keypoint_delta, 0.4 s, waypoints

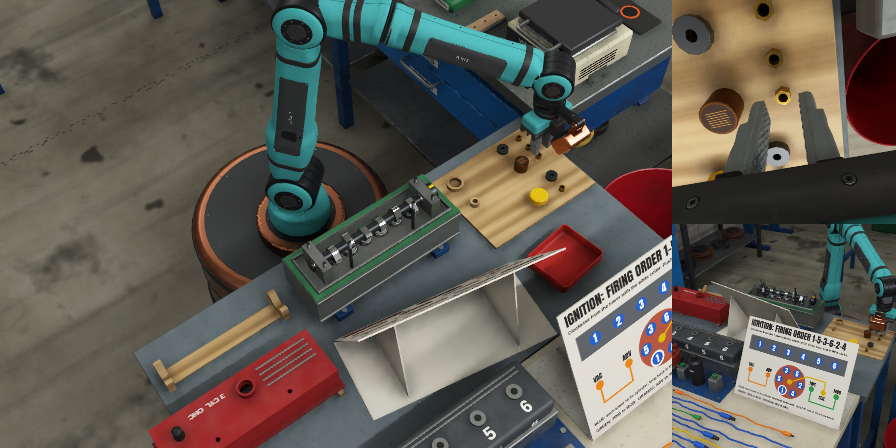R 374 1504 1280, 0 100 0, 81 0 59, 25. Camera 1553, -6 81 58, 100 7 0

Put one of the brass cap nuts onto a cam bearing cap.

R499527499500499499500499499
